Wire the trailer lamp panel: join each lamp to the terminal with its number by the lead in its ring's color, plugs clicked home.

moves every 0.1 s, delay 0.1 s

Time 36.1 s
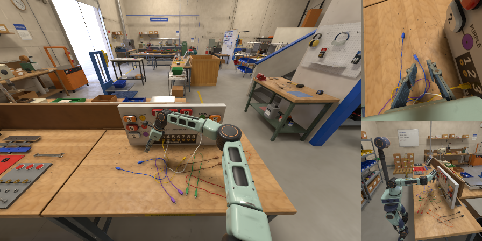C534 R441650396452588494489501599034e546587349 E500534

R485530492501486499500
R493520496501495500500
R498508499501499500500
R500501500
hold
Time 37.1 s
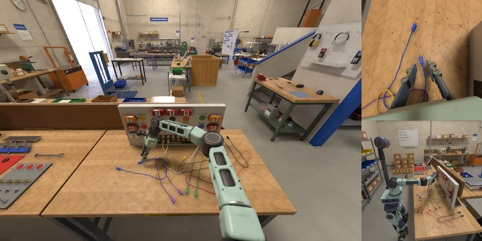C534 R433666392456588483465501594034e533597350 E500534

R490516496
R493514496
R495510498500500501500
R498505499
R499502500
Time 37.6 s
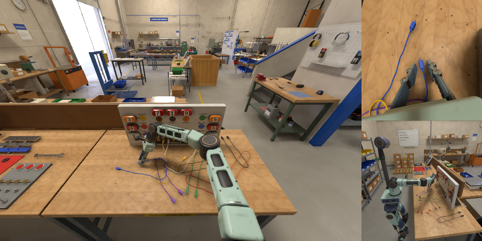C534 R429673390456588484466500594034e531600350 E500534

hold
hold
hold
R500499500500500500466
hold
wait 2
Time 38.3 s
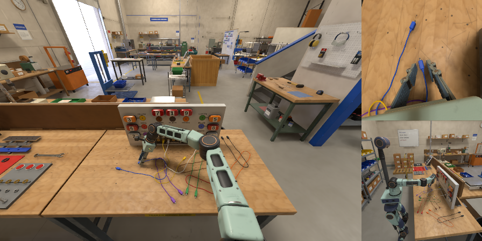C534 R429673390456588484466500594029e531601350 E500534

hold
hold
hold
hold
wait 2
R507486502500502500500
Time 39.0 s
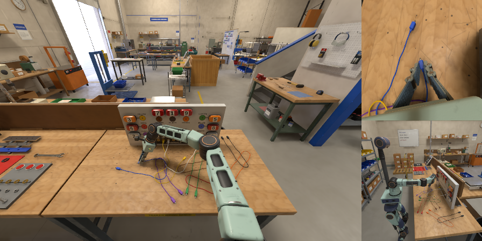C534 R429673390456588484466500594013e531601350 E500534

R517471505500507500500e522485501
R531463509500516500500
R543464511500525500500
R551467512499532500500e558465488
R553470513499535500500e555465482
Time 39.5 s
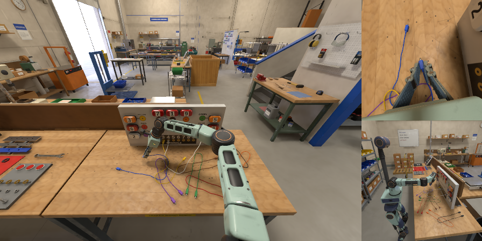C534 R441660394453588496489499599013e548591349 E500534

R553475513499536500500e545461479
R553480513499536499500e536459477
R553487513499536499500e528463477
R553494513499536500500e521465478
R554500513500536500500e514468480
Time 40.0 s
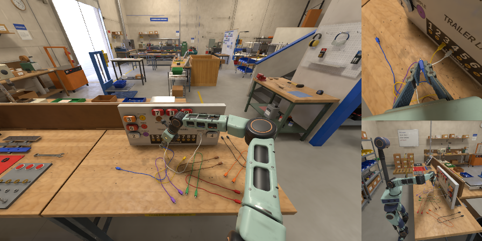C534 R471646401461588526554499584013e571569338 E500534

R554505513500536499500e509474483
R554511513500537499500e503480488
R554516514499537500500e500487493
R550520519500534500500e496498501
R543522525500530499500e493508509
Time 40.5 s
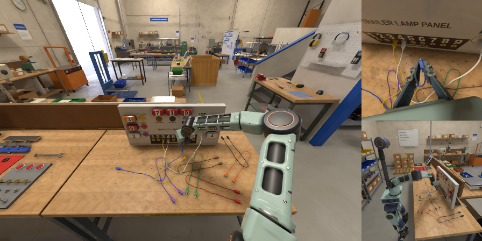C534 R500650409486589544595500531013e576556330 E500534

R527520526500519499500
R512516522500509500500
R504509512
hold
hold
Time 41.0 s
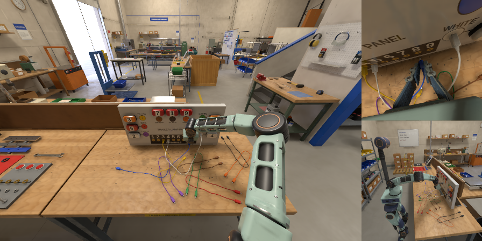C534 R513660420500589546600500500013e573562334 E500534

hold
hold
hold
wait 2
R499500504501500500500
R498501507502501500500
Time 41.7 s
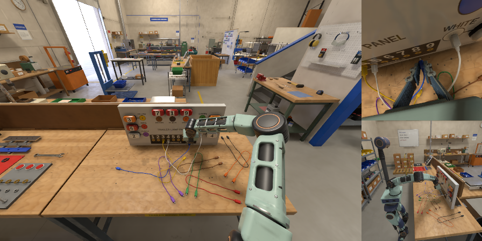C534 R513660420500589546600500501013e573562334 E500534

R498501508
R499500508501501500500
R500500508
R500500508
R499500507
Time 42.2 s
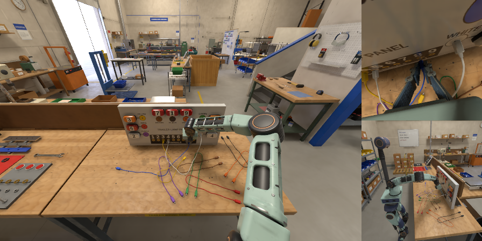C534 R513660425500588548600500499013e571563336 E500534

R500500508
R500500510
R500500513
R500500515502499500500
R500500514
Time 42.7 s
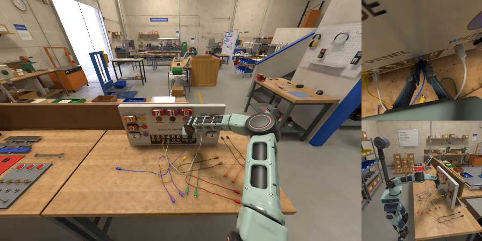C534 R513660427500589546600500499013e570565338 E500534

R500500514
hold
hold
R500500510e502503500
R500501505
R500501502
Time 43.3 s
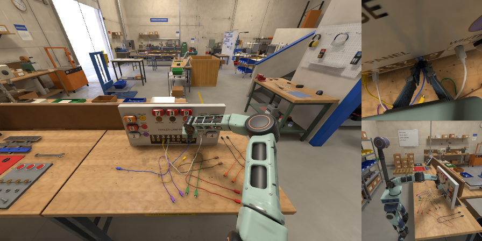C534 R513660428500589546600500500013e570565338 E500534

R500500500
R500500500
hold
hold
R500500500500501500521
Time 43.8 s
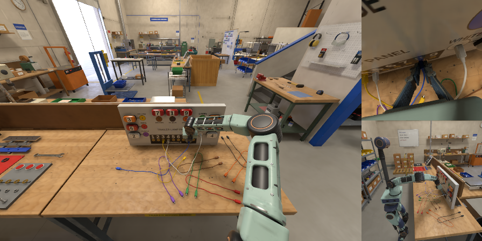C534 R513660426500588548600500500013e571564336 E500534

hold
hold
R500500500
hold
hold
R500495494
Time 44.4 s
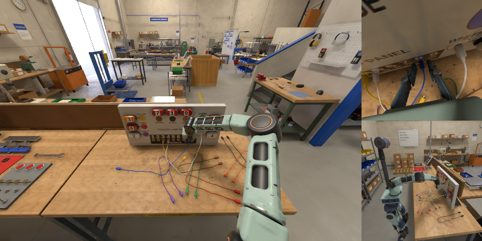C534 R513660426500588548600500499034e570564337 E500534

R499486484501503500500
R497481470502510500500e500476489
R494482456503518499500e492472490
R492488448504526499500e481473495
R490495447504530498500e470481503
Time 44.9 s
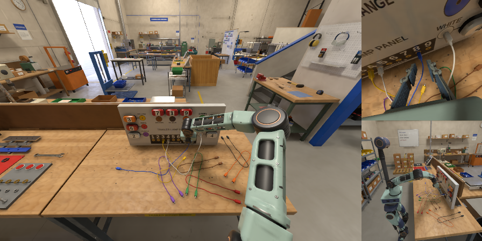C534 R511653414508586550599500484034e570555332 E500534

R490506448504531497500e463493511
R491520455504529497500e462508518
R491533469503522498500e465521522
R489542490501511499500e473531523
R487536506e480530518
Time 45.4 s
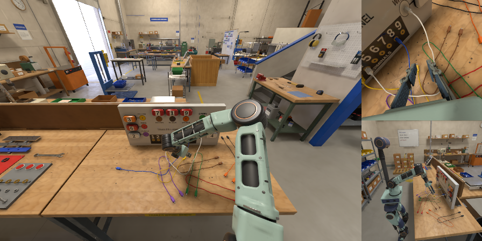C534 R507659389535582546579501438034e552554338 E500534

R484517513e484519511
R486503511
R493500505
hold
hold
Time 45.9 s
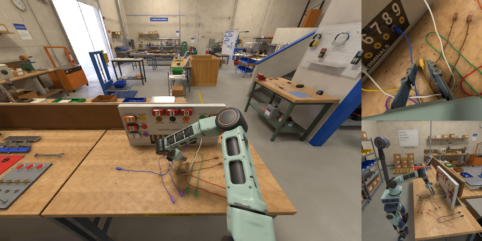C534 R500669393537582544577500436034e545563344 E500534

hold
hold
R502505503
R504511505
R504511505
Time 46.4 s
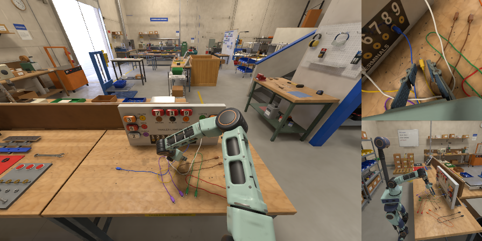C534 R501671394537582544577500436034e545563344 E500534

R503508503
R502504502
R501502501
hold
hold
hold
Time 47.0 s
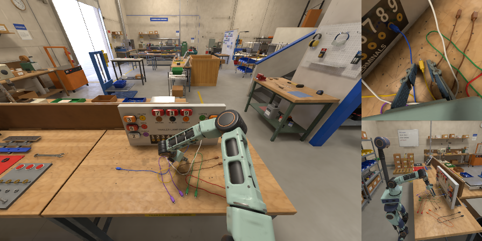C534 R502674396536582544577500436034e545566345 E500534

R500500500500500500466
hold
hold
hold
hold
hold
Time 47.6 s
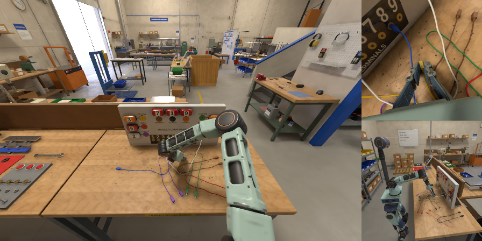C534 R502674396536582544577500436014e545566345 E500534

hold
hold
R494487493
R487472486e496483494
R479459480e494476491
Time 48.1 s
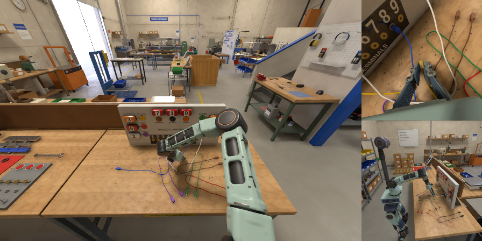C534 R500670393536582545577501436013e545564344 E500534

R474452480499498499500e490473489
R467452489499494499500e486475490
R460455500500491500500e483480492
R455459511500488500500e482488495
R452462518500485500500e481493497
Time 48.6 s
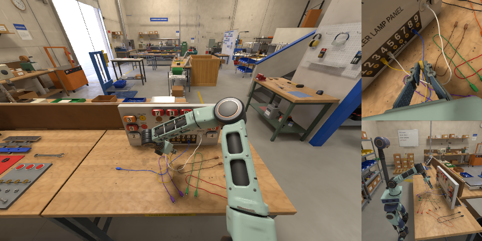C534 R483645388532582548583500445013e539551339 E500534

R451465522500484500500e480496498
R451465523501484500500e480498499
R452466522501484500500e480500499
R452467522501484501500e479501499
R451466523501484501500e478502499
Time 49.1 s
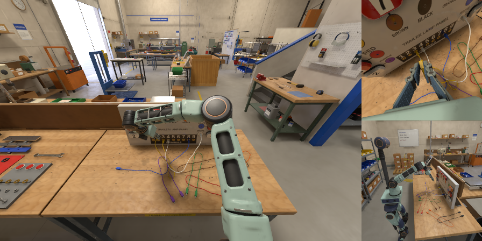C534 R456625399517582554596499471013e528549338 E500534

R452466524501484500500e474505500
R455468527501485500500
R460472531501486501500
R473481531501490501500
R488491528
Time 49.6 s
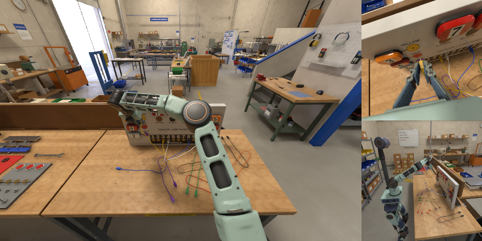C534 R432608415501583556600499499013e510554338 E500534

R496497517
hold
R501500500501499500500
R501500500
hold
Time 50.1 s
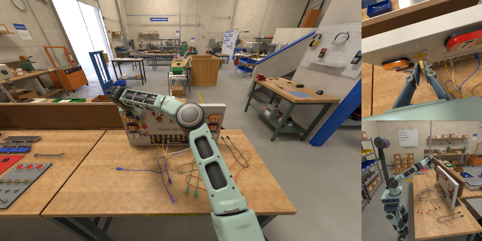C534 R431607419500582557600500501013e508556338 E500534

hold
hold
R501501503500501500500
R502502506500502500500
R501502508
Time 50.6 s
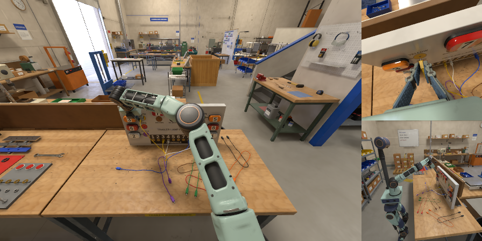C534 R431608420500582557600500500013e507556338 E500534

R500501508
R500500507501500500500
R500500509
R501500510
R501500512
